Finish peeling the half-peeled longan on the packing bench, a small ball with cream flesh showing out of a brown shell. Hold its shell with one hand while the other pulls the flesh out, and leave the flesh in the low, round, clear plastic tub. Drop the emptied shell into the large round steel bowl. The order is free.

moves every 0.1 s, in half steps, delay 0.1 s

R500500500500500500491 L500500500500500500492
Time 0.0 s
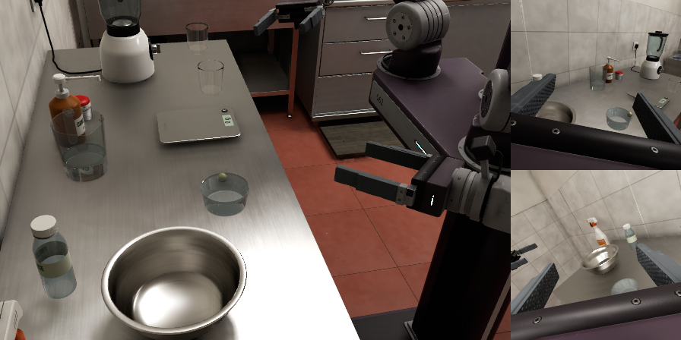C536 R519615552455507411414524545110e567555585 L543617423416507553554517583110e605551403

R493508494503496497500 L495504503500500502500
R480522487508490494478 L490510508499502504479
R466542478514484491500 L480520516498506508500
R455558473522480487484 L473528520498508510486
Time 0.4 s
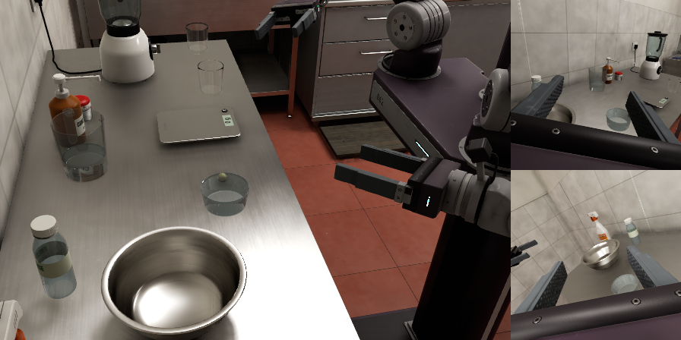C536 R516618550460511409413525541086e565556585 L542618425416505554554519582089e604552402

R450568470526476485500 L468530521497508512500
R448570467526476485484 L468530523497506512486
R452572468527478488500 L470530524497506512500
R455574471531478491484 L472530524497506512486
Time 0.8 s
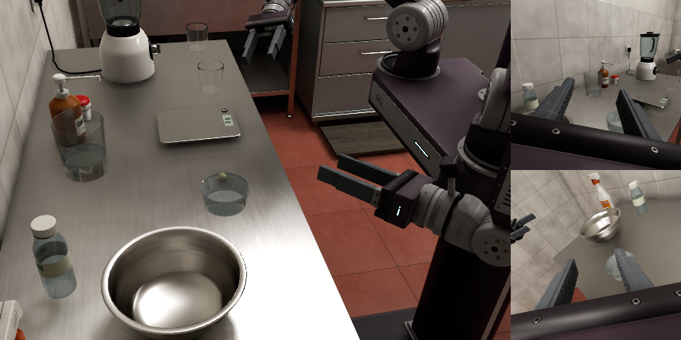C536 R505632544479531407409528530054e553562581 L535625430419499559557525578061e595561397

R457576474532478493500 L472532524497506512500
R459578474532480495485 L472532524497506514487
R461580474533482497500 L472530524497506514500
R465582475535482500500 L472530524497506512500
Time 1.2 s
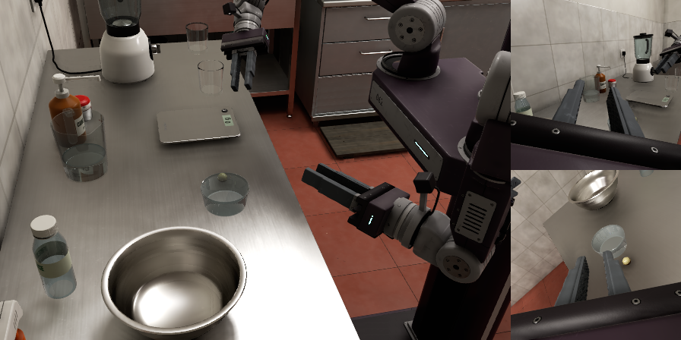C536 R496649538496551414406528521023e541570574 L529632435423493563558532575034e584572394

R469584476534482502500 L472530524497506512500
R470584479534482504500 L474530525497506514500
R473582482533482508500 L474528523497504514500
R479578483530484511500 L477526521497504512500
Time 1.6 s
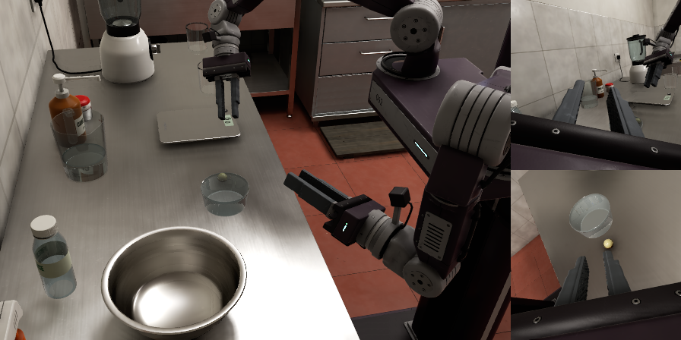C536 R489666533507570429404523513023e533579566 L522638440427487567558539571034e575583395

R487564487526488512500 L479522518498502510500
R492548490521492509500 L487516513499502506500
R497528495513496507500 L494508509499502504500
R500510498 L499502504
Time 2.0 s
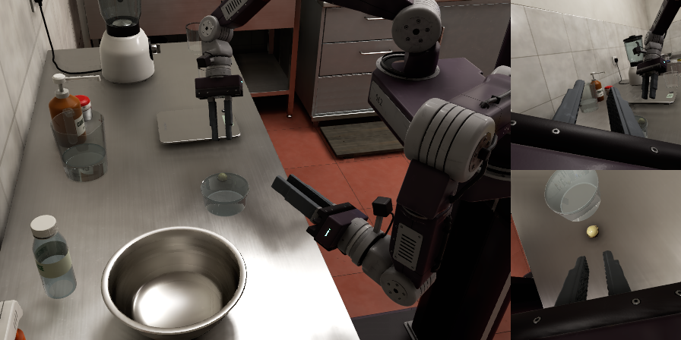C536 R486679530508581442401515508023e529583559 L518643443429483569557543570034e568590398

hold
R502498500500500500500
L502500500
hold
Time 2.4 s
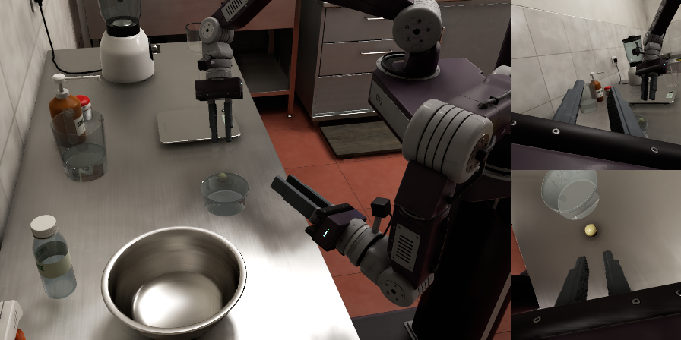C536 R486680530507582443401514508023e529583558 L518643444430483569557544569034e568591398

hold
hold
R504496501 L504496501
hold
L504498501
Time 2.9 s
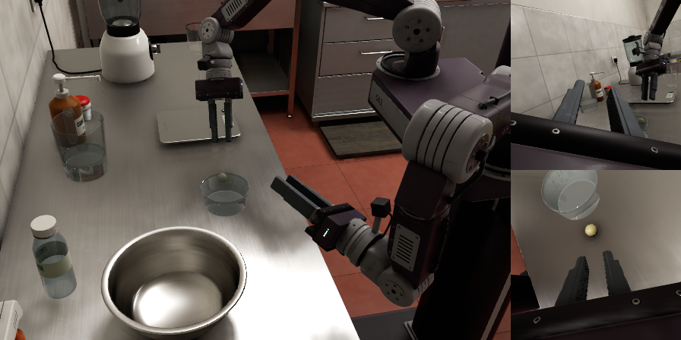C536 R486680530507582443401514508023e529583558 L518643444430483569557544570034e568591398

hold
hold
R502500499502502499500
R507510487513506497500
R512520476526510496500
